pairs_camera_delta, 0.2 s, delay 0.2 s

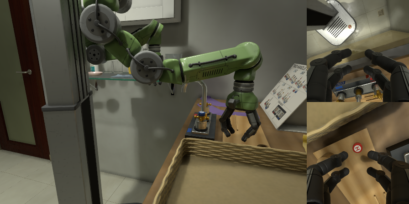R 288 108 649, 1 97 26, -73 -17 66, 36, tips 18 -26 147, 18 26 146, -18 26 146, -18 -26 146. L 7 -101 973, 1 97 26, 64 -21 74, 24, tips 18 20 147, 18 -20 147, -18 -20 147, -18 20 147. Base. Camera 345, -1 -97 -26

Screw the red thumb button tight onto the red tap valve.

R: position x=+0 y=+5 z=+2 rotation rx=-0.1 ry=+0.2 rz=+0.0 grip=+1 index index_x=+0 index_y=+1 index_z=+0 middle middle_x=+0 middle_y=+0 middle_z=+0 ring ring_x=+0 ring_y=+1 ring_z=+0 | L: position x=+0 y=+0 z=+0 grip=+1 thumb thumb_x=+0 thumb_y=+0 thumb_z=+1 index index_x=+0 index_y=+0 index_z=+0 middle middle_x=+0 middle_y=+0 middle_z=+0 ring ring_x=+0 ring_y=+0 ring_z=+0
